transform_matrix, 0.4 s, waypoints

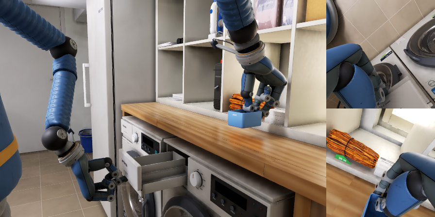R 919 53 1007, 0 17 -98, 100 -1 0, 0, tips 26 61 197, 41 84 199, 10 86 199, -19 69 90. L 510 308 724, 96 -10 -25, 25 -5 97, 0, tips 37 -69 129, 34 -65 194, 10 -70 120, -18 -64 107. Camera 231 -592 1162, 45 88 -15, 89 -45 0
right matrix: 0.009 1.000 0.000 0.919 0.985 -0.009 0.175 0.053 0.175 -0.001 -0.985 1.007; gripper: 0.000; thumb: 0.026 0.061 0.197; index: 0.041 0.084 0.199; middle: 0.010 0.086 0.199; ring: -0.019 0.069 0.090
left matrix: 0.109 0.246 0.963 0.510 0.994 -0.049 -0.100 0.308 0.023 0.968 -0.249 0.724; gripper: 0.000; thumb: 0.037 -0.069 0.129; index: 0.034 -0.065 0.194; middle: 0.010 -0.070 0.120; ring: -0.018 -0.064 0.107

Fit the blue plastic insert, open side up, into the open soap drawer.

right matrix: 0.009 1.000 0.000 0.917 0.985 -0.009 0.174 0.052 0.174 -0.001 -0.985 1.011; thumb: 0.028 0.075 0.193; index: 0.040 0.077 0.197; middle: 0.010 0.081 0.196; ring: -0.019 0.068 0.091
left matrix: 0.107 0.245 0.964 0.507 0.994 -0.052 -0.098 0.310 0.026 0.968 -0.249 0.726; thumb: 0.038 -0.071 0.129; index: 0.037 -0.051 0.187
